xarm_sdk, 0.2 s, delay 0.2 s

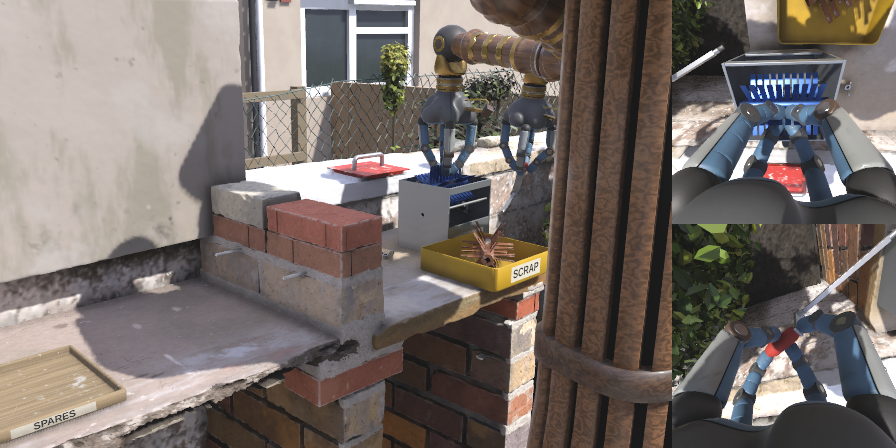R 665 -482 155, 11 0 -99, 78 62 9, 16, tips 0 -20 178, 39 -1 178, 0 16 179, -37 0 178. L 609 -181 186, 4 0 -100, -84 54 -3, 4, tips 0 15 177, 12 2 178, 1 -9 178, -9 2 178. Base. Camera -693 857 488, 84 -48 -25, -50 -87 -1
right.set_servo_cartesian([665.3, -482.0, 155.1, 174.7, 3.9, 128.0])
right.set_gripper_position(72)
right.move_thumb(0.0, -20.4, 178.0)
right.move_index(39.0, -0.6, 177.8)
right.move_middle(-0.2, 15.7, 178.7)
right.move_ring(-37.3, -0.3, 178.0)
left.set_servo_cartesian([609.3, -181.4, 186.0, -178.2, 1.1, -122.8])
left.set_gripper_position(19)
left.move_thumb(0.0, 15.4, 176.9)
left.move_index(11.7, 2.4, 177.8)
left.move_middle(0.6, -8.6, 177.5)
left.move_ring(-8.9, 1.8, 178.1)
base.move(0.0, 0.0, 0.0)

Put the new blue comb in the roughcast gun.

right.set_servo_cartesian([658.4, -483.0, 155.2, 168.5, 2.8, 115.0])
right.set_gripper_position(7)
right.move_thumb(1.0, -5.4, 169.2)
right.move_index(14.2, 0.2, 166.0)
right.move_middle(0.9, -12.1, 159.8)
right.move_ring(-15.1, 0.6, 168.9)
left.set_servo_cartesian([608.6, -180.5, 149.4, -178.2, 1.0, -122.8])
left.set_gripper_position(0)
left.move_thumb(-1.0, 9.4, 173.9)
left.move_index(-2.5, -8.8, 169.5)
left.move_middle(0.5, 18.3, 157.6)
left.move_ring(19.0, 2.6, 158.1)
